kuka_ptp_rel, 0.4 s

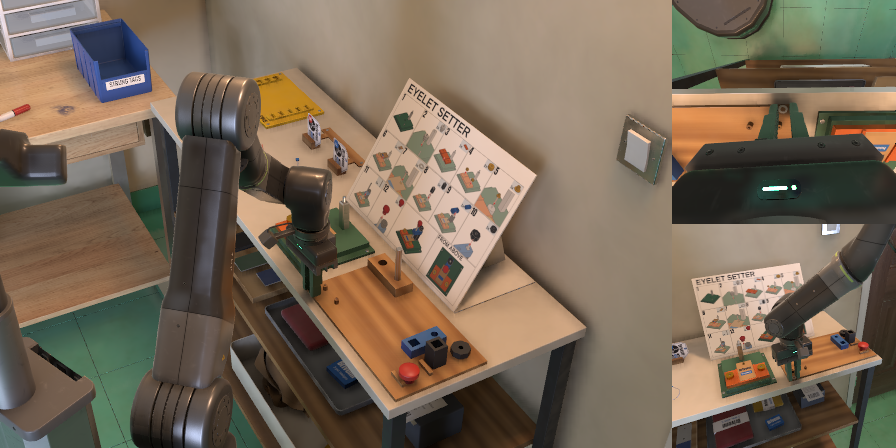R joints -25 39 93 0 49 44, 513 136 20, 0 0 -100, 32 95 0, 16. Torso joints 425. Base. Camera -493 -709 1136, 63 50 -59, 62 -79 0

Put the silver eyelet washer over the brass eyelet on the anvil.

PTP_REL {A1 -0.67, A2 0.40, A3 -0.78, A4 -0.22, A5 0.40, A6 1.19}
GRIP(16.5)
